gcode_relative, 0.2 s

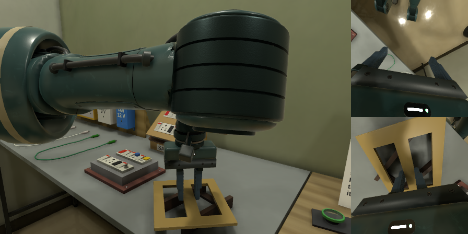R 156 -468 825, 1 0 -100, -9 100 0, 26. L 296 148 1028, 0 0 -100, 0 100 0, 110. Base. Camera -327 -431 1116, 97 -1 -22, -1 -100 0

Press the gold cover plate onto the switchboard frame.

T1 G91 G1 X6.2 Y5.5 Z17.1 A0.0 B0.0 C1.5 S0.3
